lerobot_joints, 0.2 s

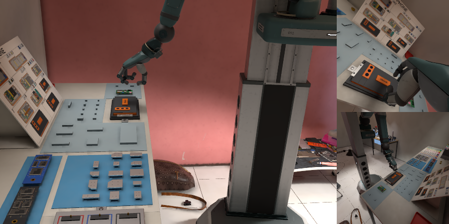R joints 92 58 105 -20 0, 54 -563 97, 0 -1 -100, -4 -100 1, 17, tips 17 24 106, 17 70 107, 6 43 74. Torso joints 803. Base. Camera 1352 -343 527, -92 -6 -38, -7 100 3
{"j1.pos": 92.2, "j2.pos": 58.0, "j3.pos": 104.8, "j4.pos": -20.2, "j5.pos": 0.0, "grip.pos": 18, "thumb_x.pos": 17.2, "thumb_y.pos": 24.3, "thumb_z.pos": 106.4, "index_x.pos": 17.2, "index_y.pos": 69.7, "index_z.pos": 107.2, "middle_x.pos": 6.4, "middle_y.pos": 43.5, "middle_z.pos": 74.2, "t1.pos": 802.9, "forward.pos": 0.0, "left.pos": 0.0, "turn_left.pos": 0.0}

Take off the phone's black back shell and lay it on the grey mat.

{"j1.pos": 91.8, "j2.pos": 60.5, "j3.pos": 102.4, "j4.pos": -20.4, "j5.pos": -3.2, "grip.pos": 18, "thumb_x.pos": 16.9, "thumb_y.pos": 23.6, "thumb_z.pos": 105.9, "index_x.pos": 17.1, "index_y.pos": 69.0, "index_z.pos": 107.4, "middle_x.pos": 6.6, "middle_y.pos": 43.5, "middle_z.pos": 74.5, "t1.pos": 802.8, "forward.pos": 0.0, "left.pos": 0.0, "turn_left.pos": 0.0}
